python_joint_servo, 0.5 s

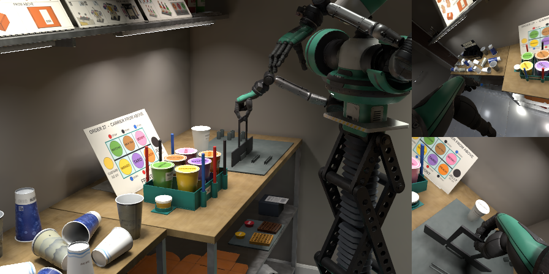R joints -32 13 50 133 27 -76 14, 247 -516 203, 5 -2 -100, 77 -64 5, 1, tips 15 38 124, 24 54 125, 7 53 124, -10 40 64, -21 39 57. L joints 113 60 -77 120 -96 94 -121, 412 179 530, 0 0 -100, -100 0 0, 96, tips 15 12 123, 21 -106 124, 4 -106 125, -13 -107 122, -28 -104 102. Torso joints 446. Base. Camera 1235 1631 754, -34 -90 -26, -94 35 -1
right.servo_j([-0.565, 0.231, 0.874, 2.327, 0.478, -1.326, 0.239])
right.gripper.move(0.001)
right.move_thumb(0.015, 0.038, 0.124)
right.move_index(0.024, 0.054, 0.125)
right.move_middle(0.007, 0.053, 0.124)
right.move_ring(-0.010, 0.040, 0.064)
right.move_little(-0.021, 0.039, 0.057)
left.servo_j([1.967, 1.049, -1.345, 2.100, -1.675, 1.639, -2.108])
left.gripper.move(0.096)
left.move_thumb(0.015, 0.012, 0.123)
left.move_index(0.021, -0.106, 0.124)
left.move_middle(0.004, -0.106, 0.125)
left.move_ring(-0.013, -0.107, 0.122)
left.move_little(-0.028, -0.104, 0.102)
torso.move(0.446)
base.move(0.000, 0.000, 0.000)

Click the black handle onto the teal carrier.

right.servo_j([-0.440, 0.436, 0.890, 2.360, 0.534, -1.564, 0.359])
right.gripper.move(0.000)
right.move_thumb(0.017, 0.055, 0.118)
right.move_index(0.022, 0.045, 0.121)
right.move_middle(0.005, 0.045, 0.121)
right.move_ring(-0.010, 0.040, 0.060)
right.move_little(-0.021, 0.040, 0.053)
left.servo_j([1.965, 1.047, -1.347, 2.097, -1.677, 1.637, -2.108])
